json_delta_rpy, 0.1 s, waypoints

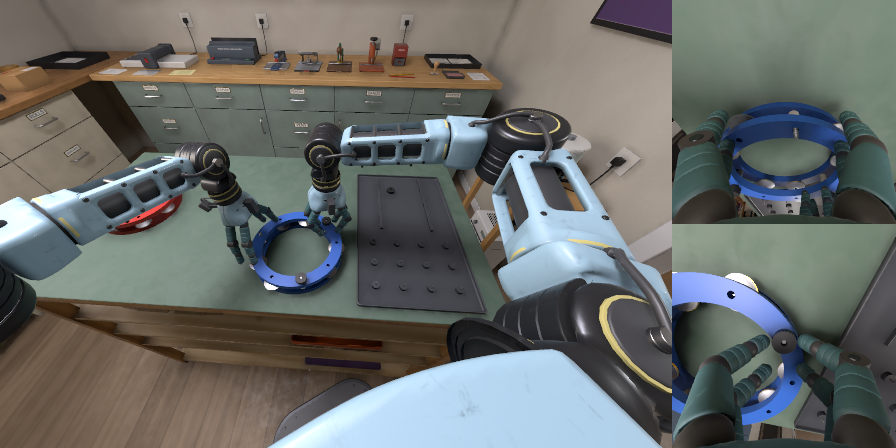R 469 -184 56, 0 0 -100, -21 -98 0, 28, tips 18 -22 131, 19 22 131, -19 22 131, -19 -22 131. L 517 -13 48, -13 -17 -98, 79 -61 0, 112, tips 19 66 131, 19 -66 131, -19 -66 132, -19 66 131. Base. Head -26 49. Camera 120 -35 497, 59 -29 -76, -44 -90 0

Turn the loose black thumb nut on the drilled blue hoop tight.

{"right": {"position": {"x": 1.6, "y": -9.3, "z": -1.7}, "rotation": {"roll": 0.1, "pitch": 0.1, "yaw": 28.0}, "thumb": {"thumb_x": 0.0, "thumb_y": 0.1, "thumb_z": 0.0}, "index": {"index_x": 0.0, "index_y": 0.1, "index_z": -0.1}, "middle": {"middle_x": 0.0, "middle_y": -0.2, "middle_z": -0.2}, "ring": {"ring_x": 0.0, "ring_y": 1.0, "ring_z": -0.3}}, "left": {"position": {"x": 0.8, "y": 0.2, "z": -11.3}, "rotation": {"roll": 0.7, "pitch": -0.6, "yaw": 0.3}, "middle": {"middle_x": 0.0, "middle_y": 16.2, "middle_z": 4.3}, "ring": {"ring_x": 0.0, "ring_y": -12.5, "ring_z": 3.6}}, "base": {"forward": 0.1, "left": 0.0, "turn_left": 0.0}, "head": {"pan": 0.7, "tilt": -0.3}}
